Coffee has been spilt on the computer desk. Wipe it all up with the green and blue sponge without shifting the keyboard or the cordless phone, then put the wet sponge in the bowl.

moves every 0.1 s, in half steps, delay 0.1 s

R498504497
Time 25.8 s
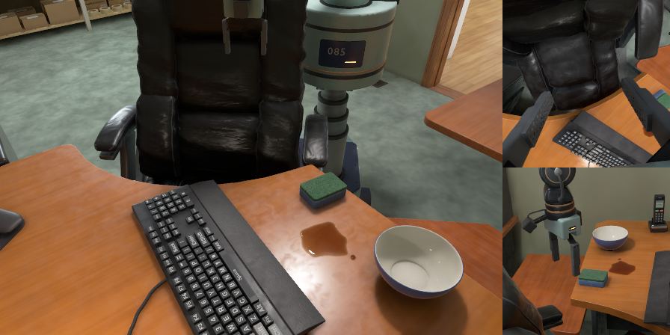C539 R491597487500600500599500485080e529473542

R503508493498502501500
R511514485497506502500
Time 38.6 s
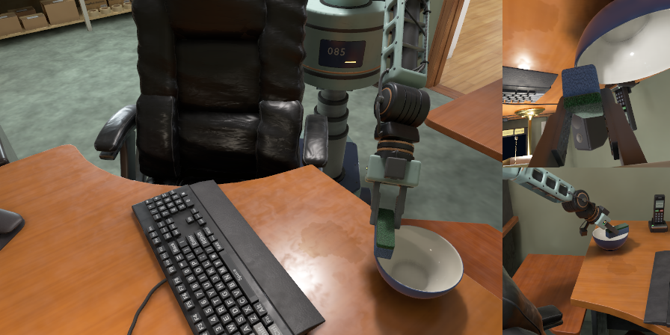C539 R559635366483569430597500477028e577547489

R568504464496488501500
R537504479
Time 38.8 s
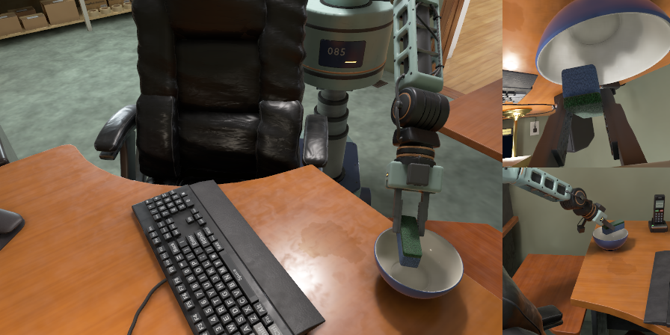C539 R566636363486569429598500480028e578551489

R516504488
hold
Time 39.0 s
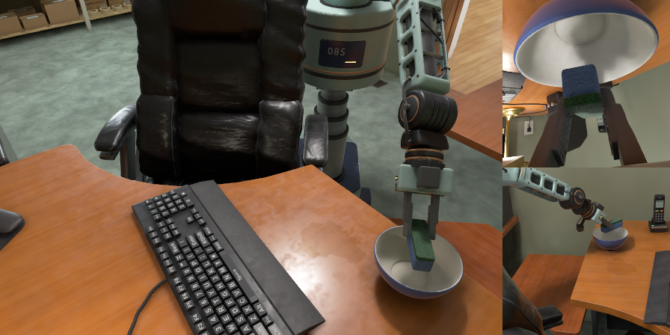C539 R568636362487568428598500482028e579553489

hold
hold
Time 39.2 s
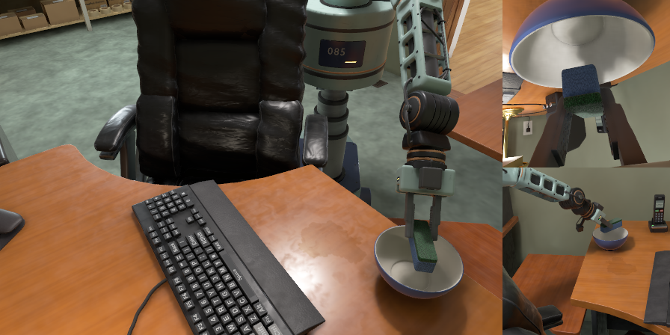C539 R568636362487568428598500482028e579553489

hold
hold
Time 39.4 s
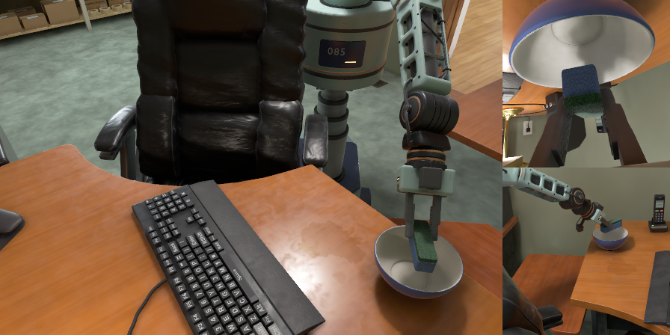C539 R568636362487568428598500482028e579553489

R498502497
hold
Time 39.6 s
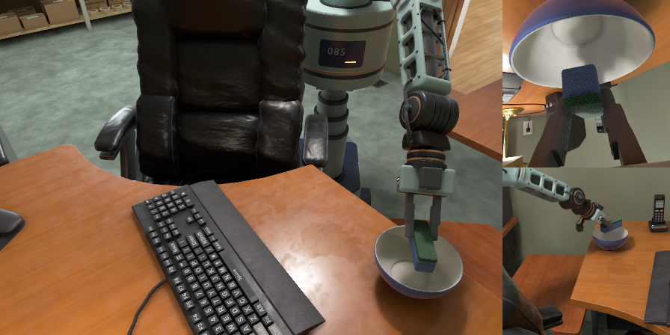C539 R568636362487568428598500482028e579553489

hold
hold
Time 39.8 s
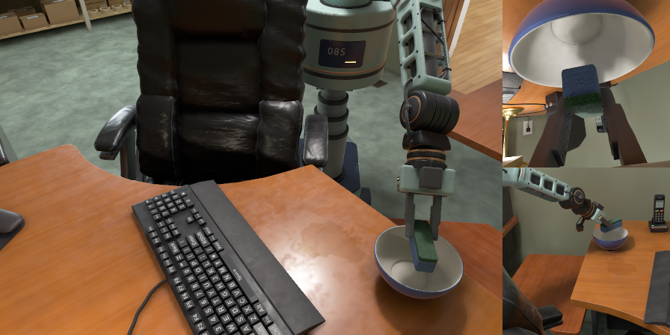C539 R568636362487568428598500482028e579553489

R498520497
R498536497
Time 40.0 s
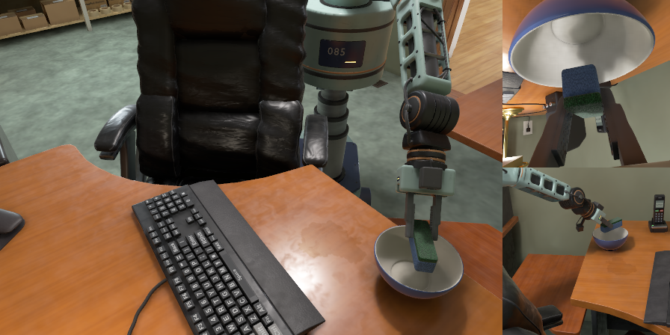C539 R568636361487568428598500482028e579553489

R496552498
R496558498
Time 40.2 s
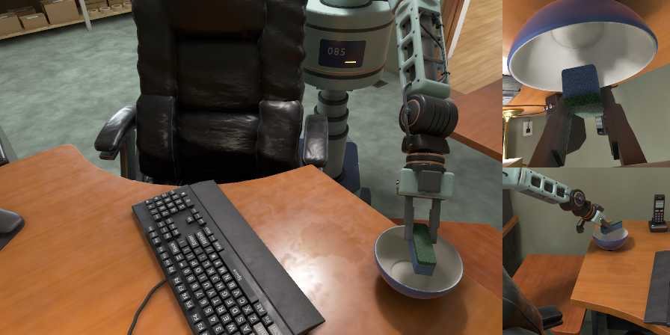C539 R568640361487568428598500482028e578557489

R497556500
R499552498
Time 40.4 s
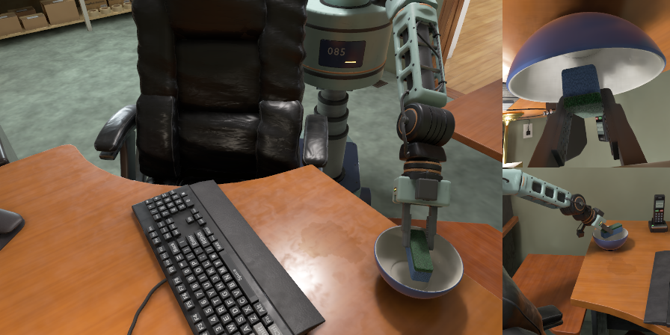C539 R568644361487568428598500482028e578562489

R499536498
R498520497
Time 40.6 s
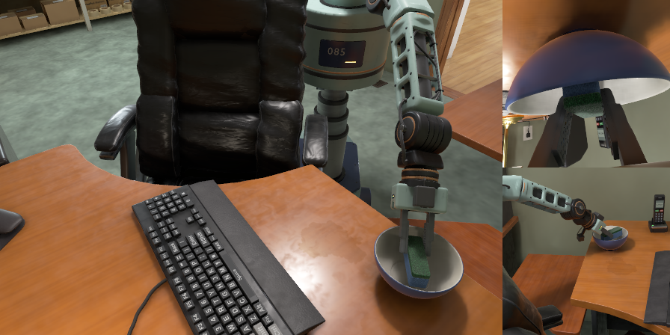C539 R568648362487568428598500482028e577567490

hold
hold
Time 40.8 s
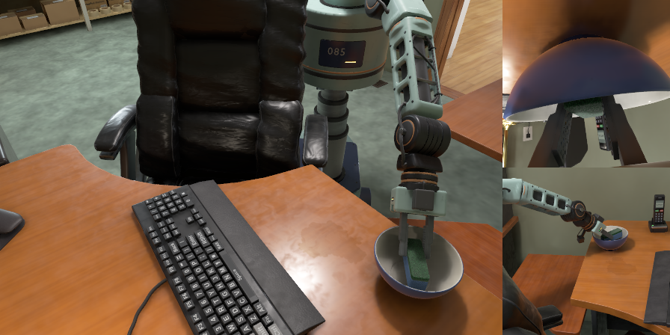C539 R568648361487568428598500482028e577568490

hold
hold
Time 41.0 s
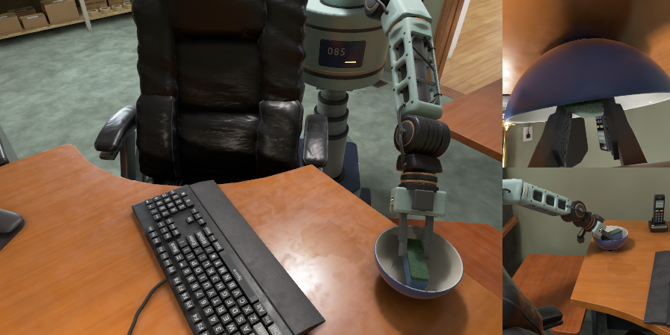C539 R568648361487568428598500482028e577568490

R499504498500500500540
R499504498500500500540
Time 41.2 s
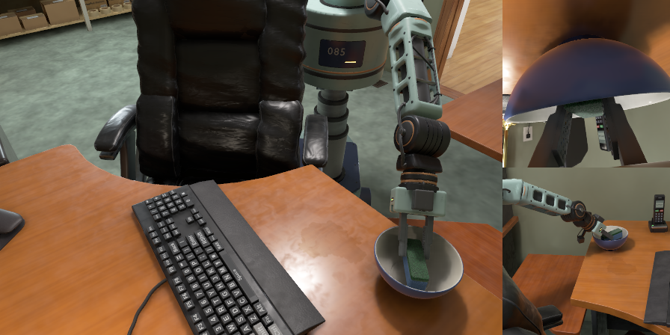C539 R568648361487568428598500482028e577568490

R499504498502500499540
R498504497502500499540
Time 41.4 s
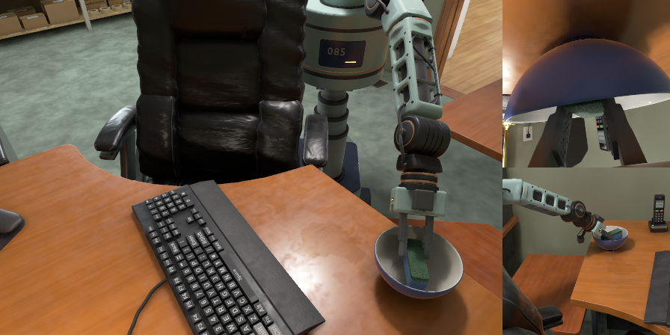C539 R568648362487568428598500482042e577568490

R496504498502500499529
R496504498500500500500
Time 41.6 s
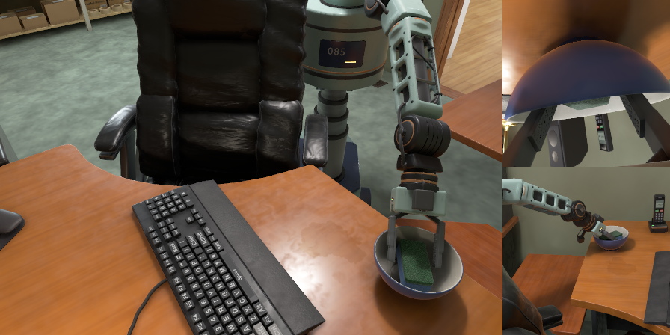C539 R568648361487568428598500482071e577568490

R497494500
R501480504
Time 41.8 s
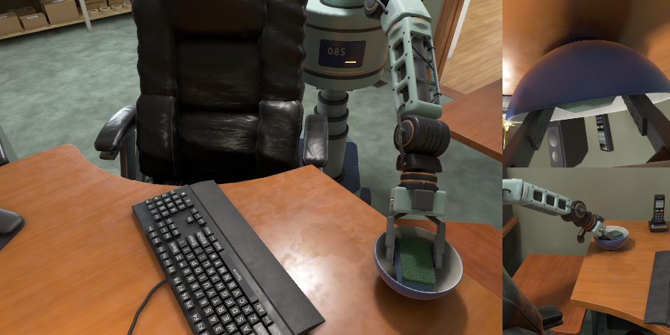C539 R568648362487568428598500482071e577567490

R501460512
R502438520
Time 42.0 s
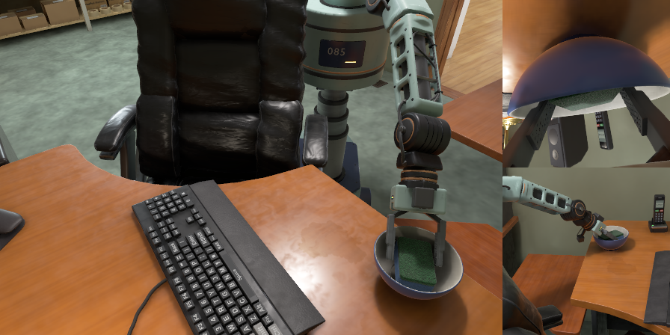C539 R568645362487568428598500482071e578562489

R505422531
R506412543
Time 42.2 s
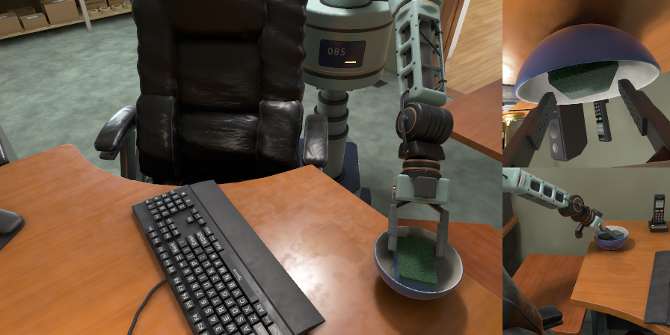C539 R569639365487568428598500482071e581551489

R507408554
R508406563
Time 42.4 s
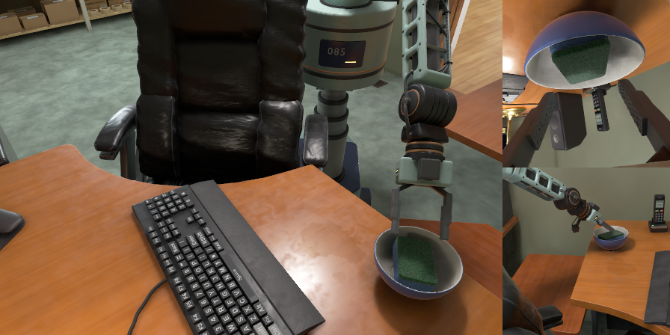C539 R570631369487568428598500482071e583538490

R508416560
R508434549
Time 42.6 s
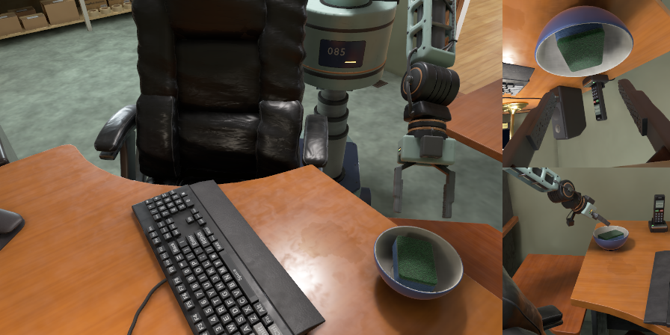C539 R570623374487568428598500482071e586526493

R503460532
hold
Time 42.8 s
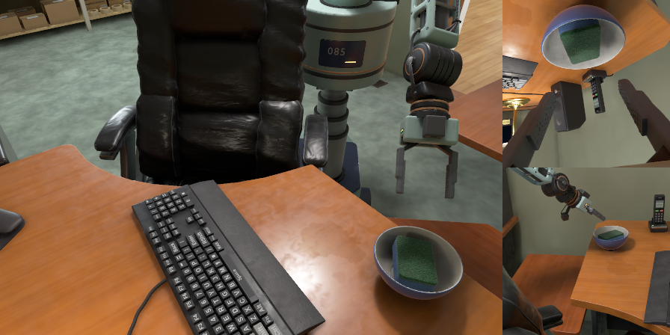C539 R571618378487568428598500482071e587520495

hold
hold
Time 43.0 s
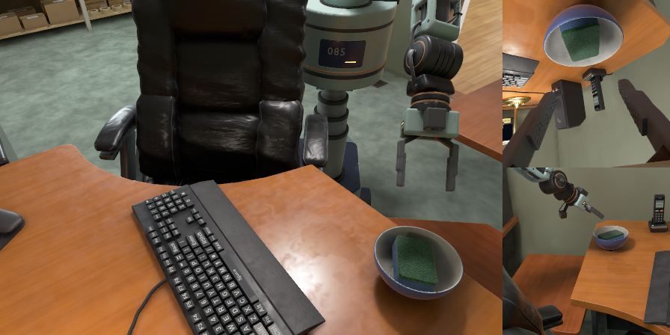C539 R571617379487568428598500482071e587519496

hold
hold
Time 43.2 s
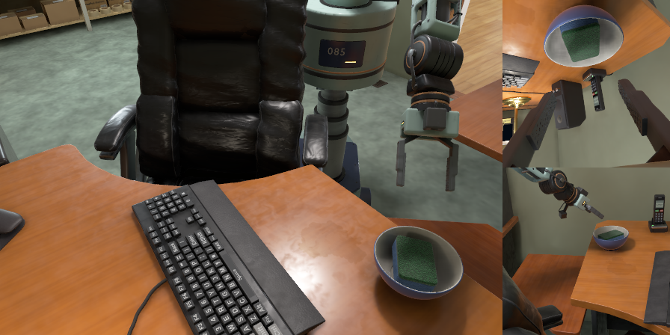C539 R571617379487568428598500482071e587519496

hold
hold
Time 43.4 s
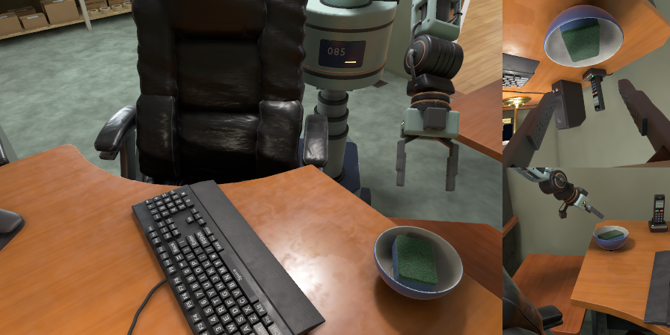C539 R571617379487568428598500482071e587519496

hold
hold
